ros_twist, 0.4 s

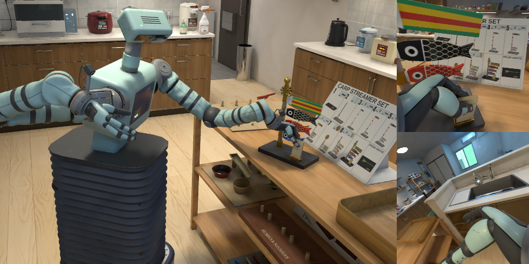R 296 -479 343, 72 57 -39, 53 -82 -21, 81, tips 13 -10 103, 18 89 104, 3 90 105. L 720 129 89, 62 -35 -71, -41 -91 9, 3, tips 12 -29 105, 20 -44 106, 5 -46 105. Base. Camera 711 -1365 732, -24 89 -39, 96 27 3

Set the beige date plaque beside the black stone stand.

right_twist: {linear: {x: 0.000, y: 0.000, z: 0.000}, angular: {x: 0.00, y: 0.00, z: 0.00}}
right_gripper: {position: 0.081}
right_thumb: {thumb_x: 0.000, thumb_y: 0.000, thumb_z: 0.000}
right_index: {index_x: 0.000, index_y: 0.000, index_z: 0.000}
right_middle: {middle_x: 0.000, middle_y: 0.000, middle_z: 0.000}
left_twist: {linear: {x: -0.010, y: 0.005, z: -0.005}, angular: {x: -0.07, y: -0.14, z: -0.01}}
left_gripper: {position: 0.000}
left_thumb: {thumb_x: 0.000, thumb_y: 0.000, thumb_z: 0.000}
left_index: {index_x: 0.000, index_y: 0.000, index_z: 0.000}
left_middle: {middle_x: 0.000, middle_y: 0.000, middle_z: 0.000}
cmd_vel: {linear: {x: 0.000, y: 0.000}, angular: {z: 0.000}}
